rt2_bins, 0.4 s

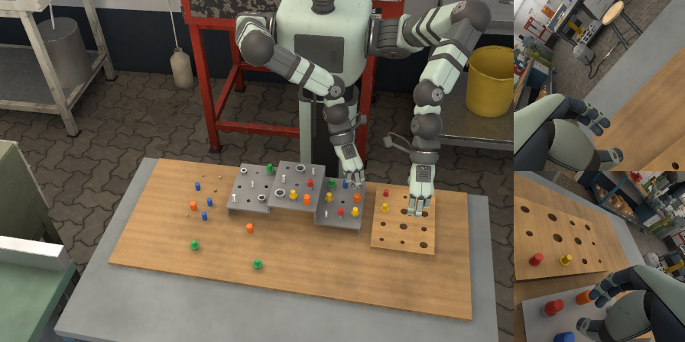R 410 144 951, -1 0 -100, 84 54 -1, 23, tips 13 21 104, 20 57 105, 5 57 105, -8 34 54. L 574 303 1052, 0 -1 -100, -100 -9 0, 26, tips 12 -19 104, 20 -58 105, 5 -59 105, -8 -34 55. Base. Camera 1514 212 2103, -67 -21 -71, -23 97 -7

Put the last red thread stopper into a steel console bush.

0 117 173 125 127 129 175 177 128 128 128 128 128 128 128 128 128 128 128 129 127 128 129 128 128 128 171 128 128 128 128 128 128 128 128 128 128 128 128 128 128 128
